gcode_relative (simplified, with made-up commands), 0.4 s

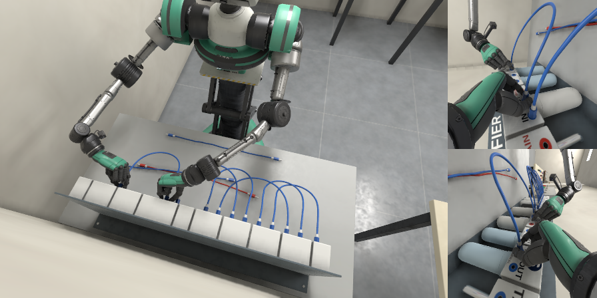R 670 -245 205, 72 19 -67, -25 97 0, 5, tips 24 36 123, 15 66 126, 7 45 63, -10 43 56, -22 42 51. L 677 -61 206, 70 -20 -68, 27 96 -1, 3, tips 27 -37 122, 15 -65 126, 7 -45 63, -10 -43 56, -22 -41 51. Base. Camera 831 209 1022, -43 -14 -89, -26 96 -2

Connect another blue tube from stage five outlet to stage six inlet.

T1 G91 G1 X-9.9 Y-0.3 Z16.7 A0.0 B-0.4 C-0.5 S15.2
T1 M100 (thumb) -6.6 -6.4 1.9
T1 M100 (index) 0.0 -0.1 0.5
T1 M100 (middle) 0.0 0.0 5.9
T1 M100 (ring) 0.1 -1.3 5.9
T1 M100 (little) 1.0 -1.1 5.0
T2 G91 G1 X-10.3 Y0.8 Z15.9 A0.0 B-0.4 C0.5 S18.8
T2 M100 (thumb) -12.5 11.1 1.3
T2 M100 (index) 0.8 0.7 -0.4
T2 M100 (middle) 0.0 3.4 5.8
T2 M100 (ring) 0.1 1.2 6.0
T2 M100 (little) 0.8 0.9 5.4
M100 (base) -0.5 0.0 0.0
